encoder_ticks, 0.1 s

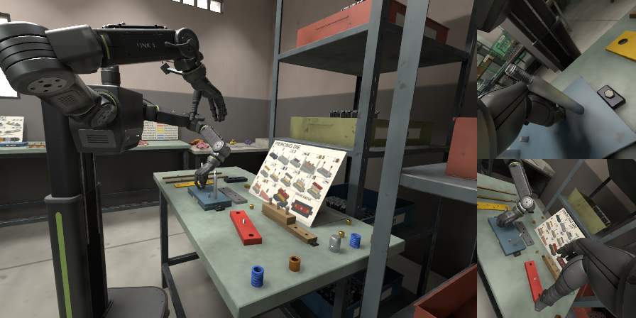R joints 144 77 -119 119 114 -69 -3, 423 -260 369, 0 0 -100, 70 71 0, 81, tips 13 -10 103, 18 89 104, 3 90 105, -11 90 102, -24 88 86. L joints 82 33 -110 94 120 -71 -107, 394 97 46, 1 -3 -100, 90 43 0, 4, tips 14 -32 105, 21 -52 106, 5 -47 105, -9 -36 47, -18 -35 42. Torso joints 750. Base. Camera 451 -957 372, 11 98 -18, 99 -10 4
3687,2926,697,3404,3343,1268,2008,81,13,-10,103,18,89,104,3,90,105,-11,90,102,-24,88,86,2982,2429,801,3116,3419,1240,834,4,14,-32,105,21,-52,106,5,-47,105,-9,-36,47,-18,-35,42,750,0,0,2048

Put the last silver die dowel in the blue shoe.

3687,2925,697,3404,3343,1268,2009,81,13,-10,103,18,89,104,3,90,105,-11,90,102,-24,88,86,2982,2429,801,3117,3418,1240,834,15,13,-23,104,21,-59,105,5,-56,105,-9,-35,49,-18,-34,44,750,0,0,2048
